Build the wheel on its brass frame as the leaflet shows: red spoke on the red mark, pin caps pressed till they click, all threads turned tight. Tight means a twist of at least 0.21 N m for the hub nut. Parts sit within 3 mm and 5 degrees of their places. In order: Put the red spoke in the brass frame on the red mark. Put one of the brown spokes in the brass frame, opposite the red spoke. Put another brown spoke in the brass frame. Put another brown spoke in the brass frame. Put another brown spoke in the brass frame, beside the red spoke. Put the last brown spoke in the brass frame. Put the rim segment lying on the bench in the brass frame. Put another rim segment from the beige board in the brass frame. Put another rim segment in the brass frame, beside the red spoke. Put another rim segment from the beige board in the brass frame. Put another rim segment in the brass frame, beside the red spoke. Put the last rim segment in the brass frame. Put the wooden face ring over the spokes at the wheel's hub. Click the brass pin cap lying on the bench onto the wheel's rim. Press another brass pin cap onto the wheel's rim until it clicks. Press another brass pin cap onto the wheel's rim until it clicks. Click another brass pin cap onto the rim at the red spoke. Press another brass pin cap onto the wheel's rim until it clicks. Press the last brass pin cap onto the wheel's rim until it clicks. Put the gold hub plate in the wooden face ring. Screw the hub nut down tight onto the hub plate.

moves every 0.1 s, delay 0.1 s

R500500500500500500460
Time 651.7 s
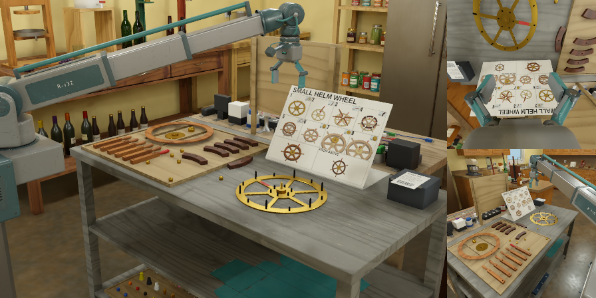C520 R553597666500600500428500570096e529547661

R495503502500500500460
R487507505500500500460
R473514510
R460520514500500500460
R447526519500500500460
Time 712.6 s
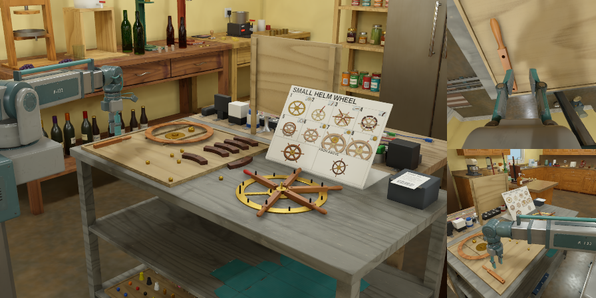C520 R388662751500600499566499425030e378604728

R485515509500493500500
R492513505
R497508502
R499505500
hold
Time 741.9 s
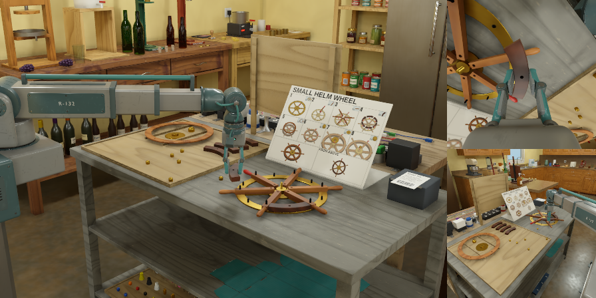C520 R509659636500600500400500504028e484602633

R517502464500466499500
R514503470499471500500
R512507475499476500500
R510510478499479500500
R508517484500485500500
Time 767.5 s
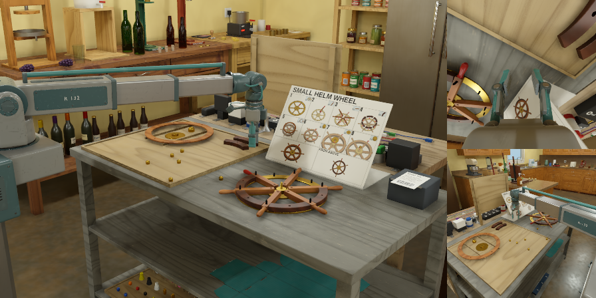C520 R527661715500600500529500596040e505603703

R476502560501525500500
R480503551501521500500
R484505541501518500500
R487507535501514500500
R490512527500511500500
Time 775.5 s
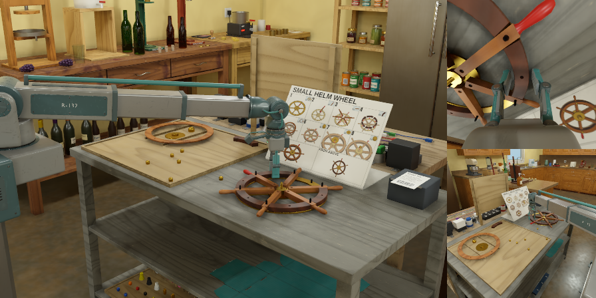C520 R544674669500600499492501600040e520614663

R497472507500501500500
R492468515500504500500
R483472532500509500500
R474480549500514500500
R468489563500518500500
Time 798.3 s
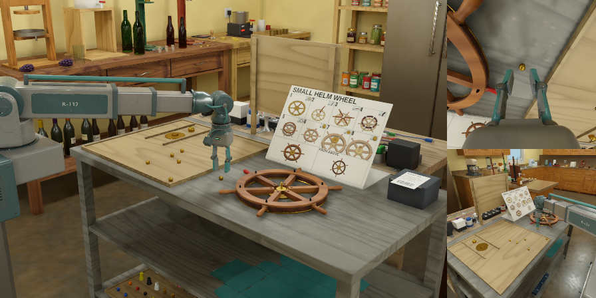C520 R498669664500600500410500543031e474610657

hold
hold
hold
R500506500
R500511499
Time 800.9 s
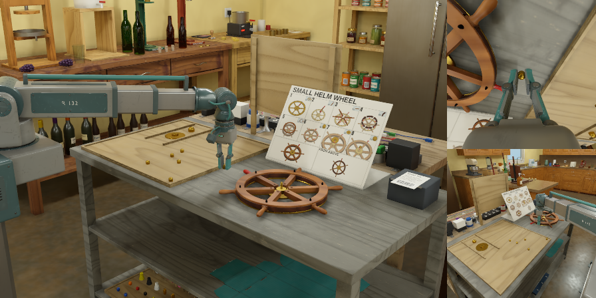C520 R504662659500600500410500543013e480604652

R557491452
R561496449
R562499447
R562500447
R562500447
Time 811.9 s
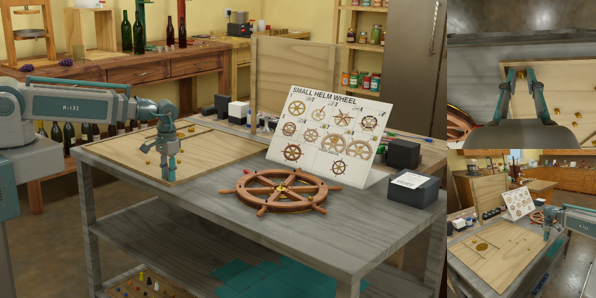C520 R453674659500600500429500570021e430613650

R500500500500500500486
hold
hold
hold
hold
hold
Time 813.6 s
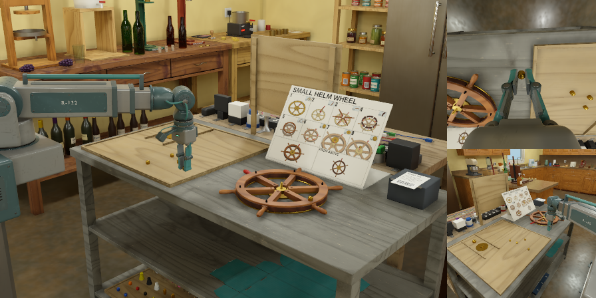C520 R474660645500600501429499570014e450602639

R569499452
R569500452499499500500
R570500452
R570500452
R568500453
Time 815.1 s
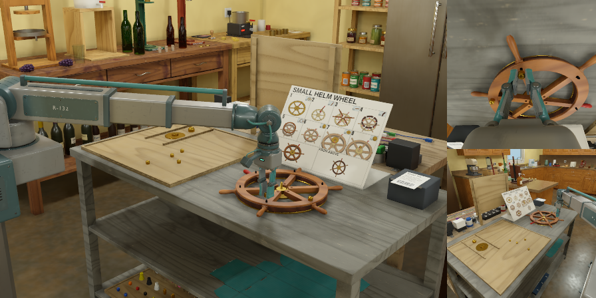C520 R533665605500600500428500569014e508607607

hold
hold
hold
R500501500
R500503500
R500506500
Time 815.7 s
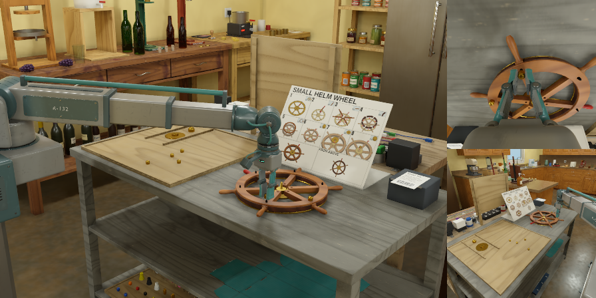C520 R532666605500600500428500569014e508608607

R500508500
R500508500
R500508500
R500507500
R500507500
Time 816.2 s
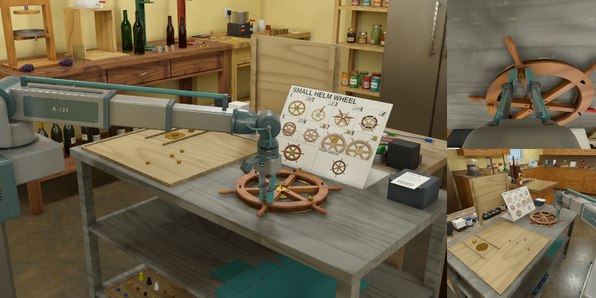C520 R532669605500600500428500569014e508610607

hold
R500507500
R500504500
R500502500
R500500500
R500498500
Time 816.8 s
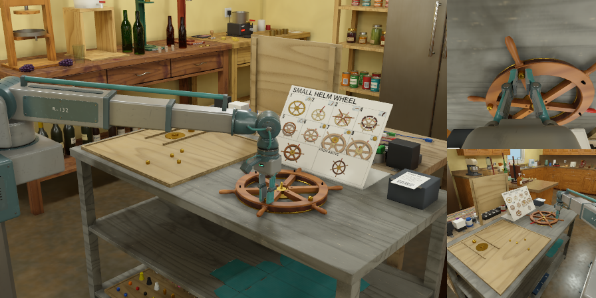C520 R532669605500600500428500569014e508610607

R500497500
hold
R500497500500499500500
hold
hold
hold
R500500500
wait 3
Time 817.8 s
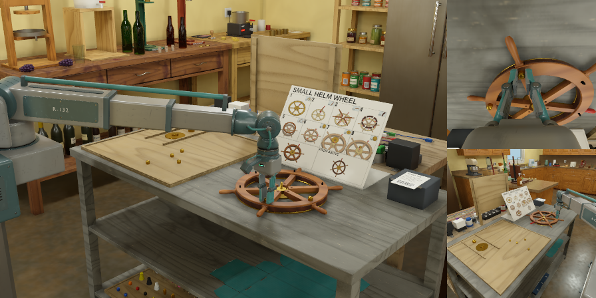C520 R532669605500600500427500569014e508610607

R500500500500500500513
hold
hold
hold
hold
hold
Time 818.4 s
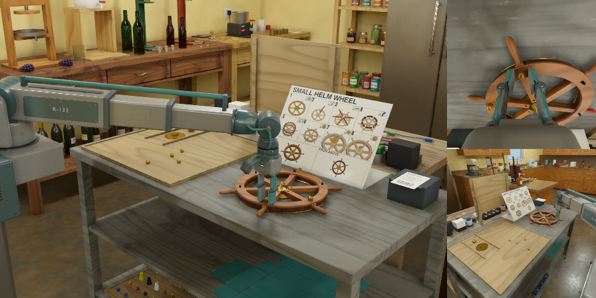C520 R532669605500600500427500569027e508610607

R499496501
R498488503
R493481509500500500504
R484479521
R473482535
R463488548
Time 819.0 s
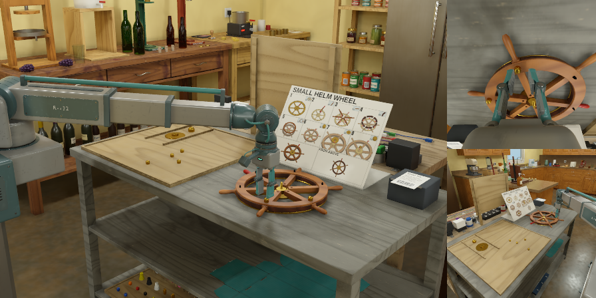C520 R530664608500600500427500569027e505606609

R456494556
R453498561
R452499562
R452500562
R452500562
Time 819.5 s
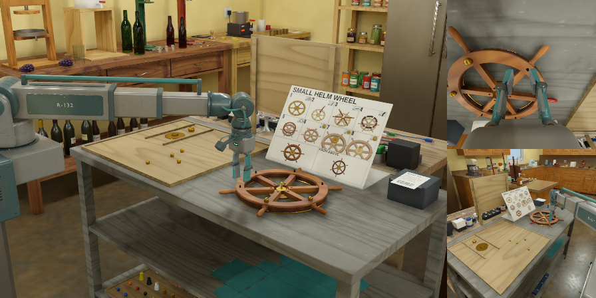C520 R510661634500600500427501569031e483603634

R452500562
R453500562
R453500562
R453500562
R452500562
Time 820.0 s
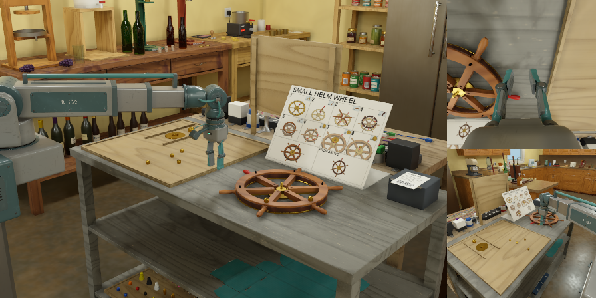C520 R489661661500600500427501569031e463603656

R452500562
R454500560
R457501556
R463502548
R470503540
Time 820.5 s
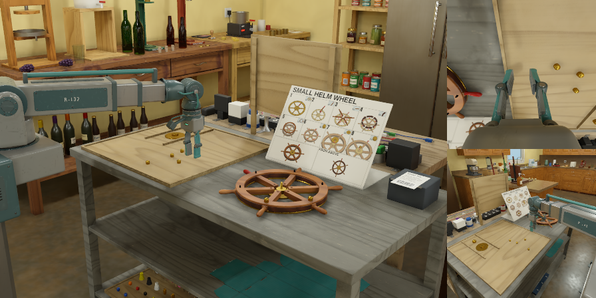C520 R471661684501600499427501569031e448603673

R475505533
R480509527
R484514520
R489517514
R494514507
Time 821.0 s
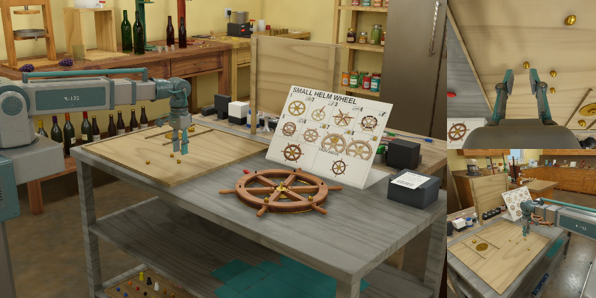C520 R460664698500600500427501569031e439605684

R498510503
hold
R500503500
hold
hold
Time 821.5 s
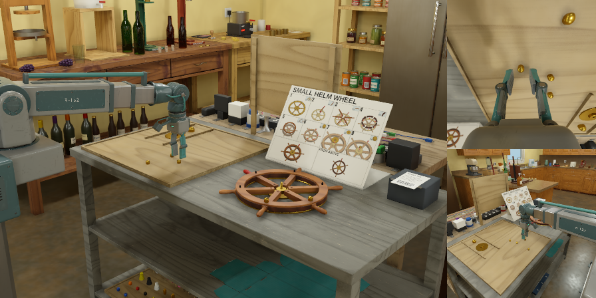C520 R458668700500600500427500569031e438609685

hold
R500505499
R500510498
R500514498
R500513499
R500510500
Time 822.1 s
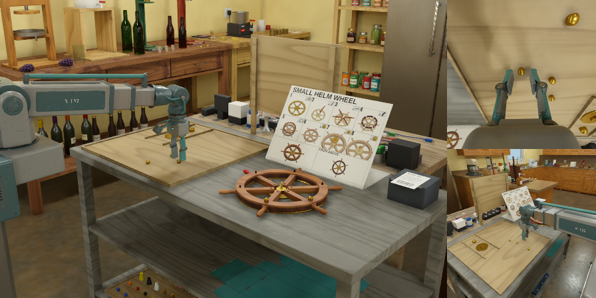C520 R458671699500600500427500569031e438611685

R500506500
hold
R500501500
R500501500500500500476
hold
hold
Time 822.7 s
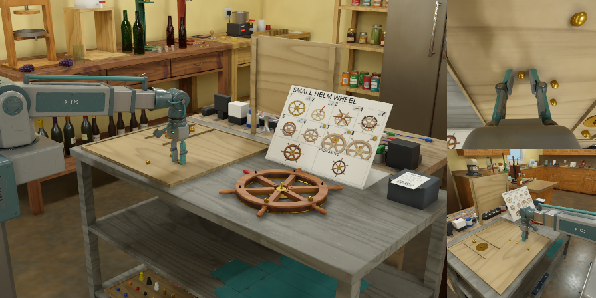C520 R458674699500600500427500569031e438614685

hold
hold
hold
hold
hold
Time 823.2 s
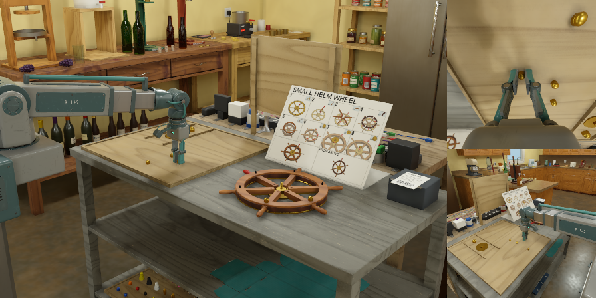C520 R458674699500600500427500569014e438614685

R500490500
R502480500
R508470496
R517468491
R534472482
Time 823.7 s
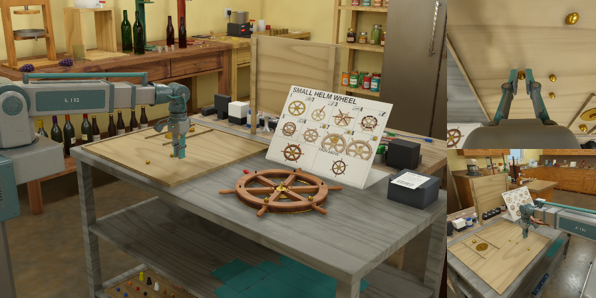C520 R460667699500600500427500569014e439609685

R550479474
R564488468
R571495465
R573498463
R573500462
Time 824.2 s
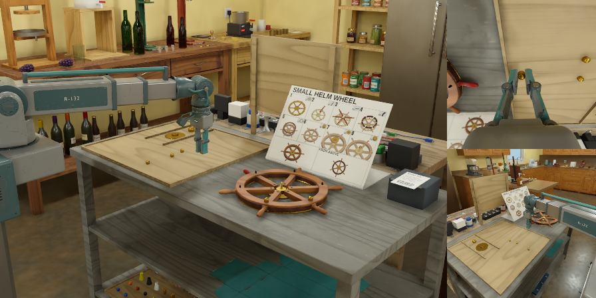C520 R487660685500600500427499569014e464602675

R573500461
R574500462
R574500462
R574500462
R574500462500499500500
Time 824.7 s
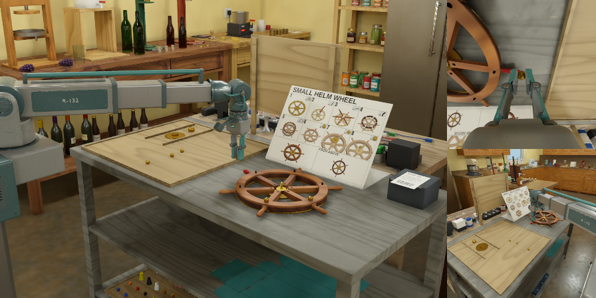C520 R519660669500600500427499569014e495602662

R574500462
R574500462
R574500462
R573500462499500499500
R571500463
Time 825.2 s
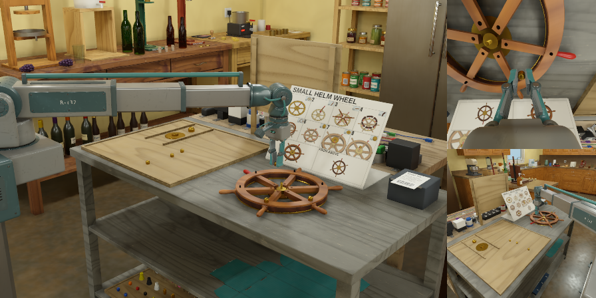C520 R548660655499600501427499568014e520602651

R564500466
R556501471
R546503477
R538506481
R530510484
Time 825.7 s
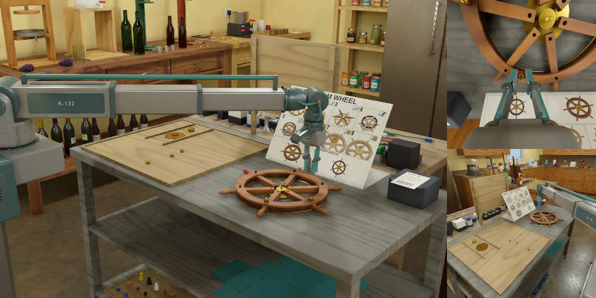C520 R575661641500600500427500568014e550603639

R523513488500499500500
R514513493
R506510497
R501506499
hold
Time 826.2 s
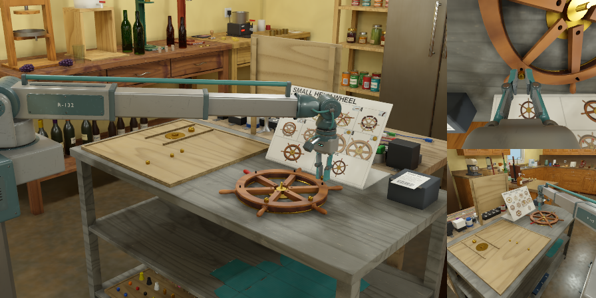C520 R581665638499600500426500567014e556607636

R500501500
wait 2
R500501500
R500503500
R500506500
R500508500
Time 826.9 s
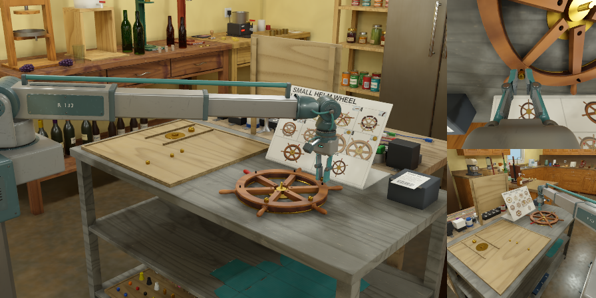C520 R581667638500600500426500567014e556608636

R500509500
R500509500
R500508500
R500507500
R500507500
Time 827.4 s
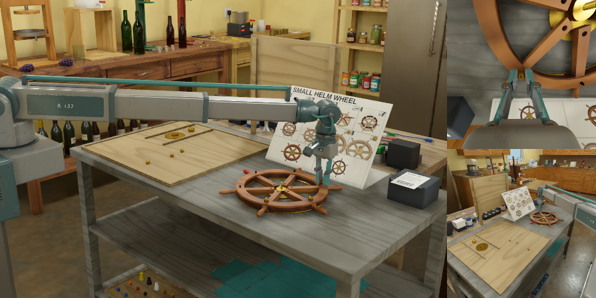C520 R581669638500600500426500567014e556611636

hold
R500504500500500500500
R500501500
R500499500
R500497500
hold
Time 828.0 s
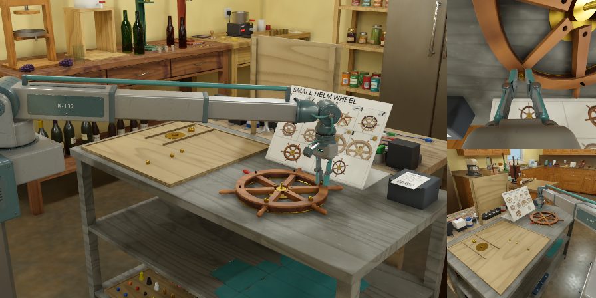C520 R581669638500600500426500567014e556611636

hold
R500497500500500500513
hold
hold
hold
hold
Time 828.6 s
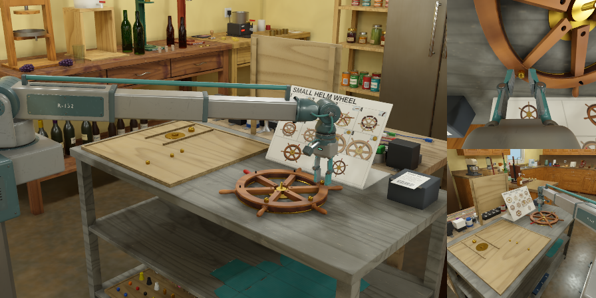C520 R581668638500600500426500567027e556610636

hold
R498496501
R496488502
R487482508500500500504
R473480517
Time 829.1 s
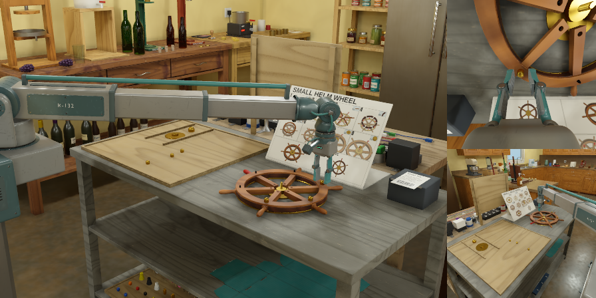C520 R580666639500600500426500567027e555609636

R457484527
R444489535
R436495539
R432498541
R431500542
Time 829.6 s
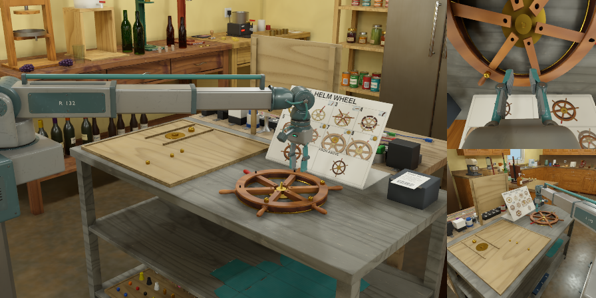C520 R556661653500600500426500567031e531603649

R431500542
R432500542
R432500542
R432500542
R432500542
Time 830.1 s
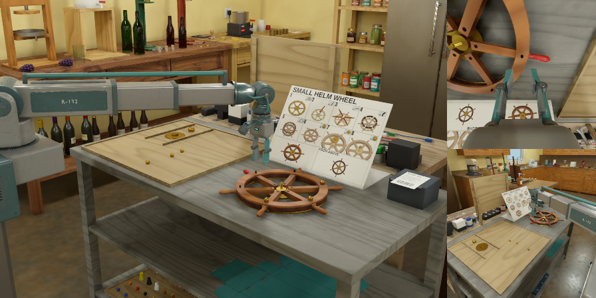C520 R526661671500600500426500567031e502603664

R432500542
R432500542
R431500542
R431500542
R431500542
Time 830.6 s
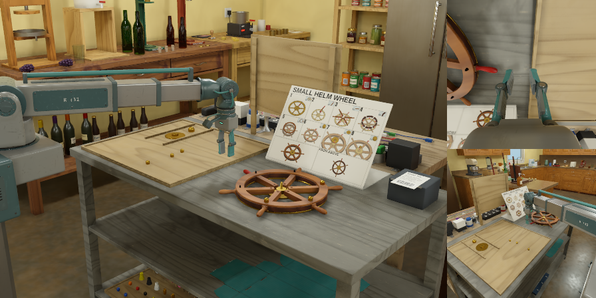C520 R496661689500600500426500568031e474603679

R432500542
R433500542
R434500541
R440501537
R448502532
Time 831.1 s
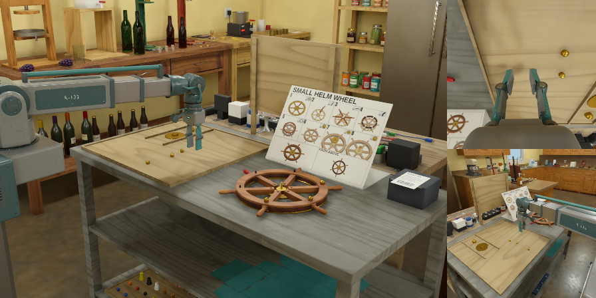C520 R468661706500600500426501567031e447603692

R457504526
R464506522
R471510518
R479515514
R486516509
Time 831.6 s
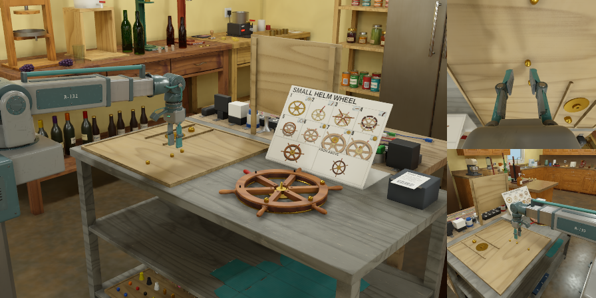C520 R453664715500600500426500567031e435604698

R493513504
R497509502
hold
R500503500
hold
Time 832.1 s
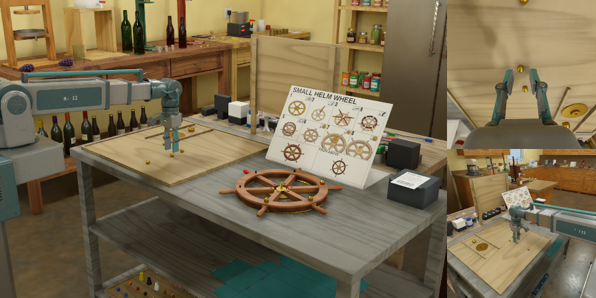C520 R450668717500600500426500567031e432609700

hold
hold
R500505499
R500510498
R501514498
R501513499
